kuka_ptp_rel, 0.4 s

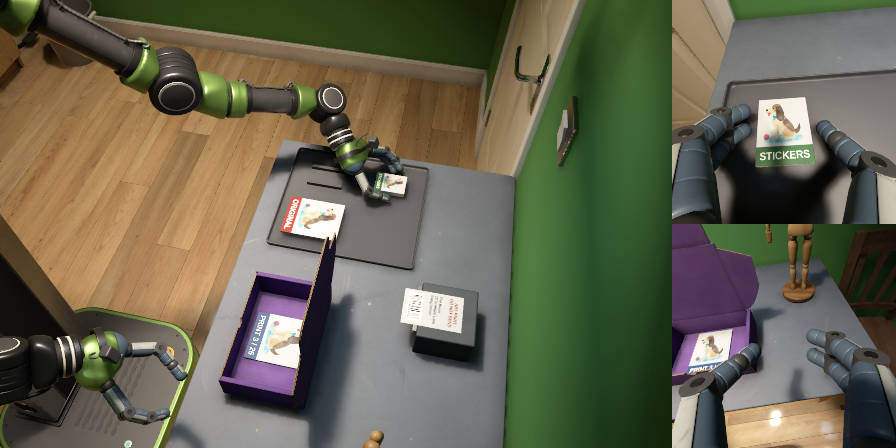R joints 9 -27 131 52 -62 55, 475 -196 176, 84 -6 -54, -7 -100 0, 48, tips 0 -33 145, 12 32 147, -12 32 147. L joints 31 36 36 60 -72 10, 733 439 29, 79 0 -62, -10 -99 -13, 69, tips 0 44 146, 12 -43 146, -12 -43 146. Torso joints 681. Base. Camera 801 -461 1062, -13 58 -80, 98 22 0

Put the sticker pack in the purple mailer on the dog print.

R: GRIP(47.5)
L: PTP_REL {A1 0.07, A2 -0.46, A3 1.12, A4 -0.19, A5 -0.39, A6 0.56}
L: GRIP(69.8)
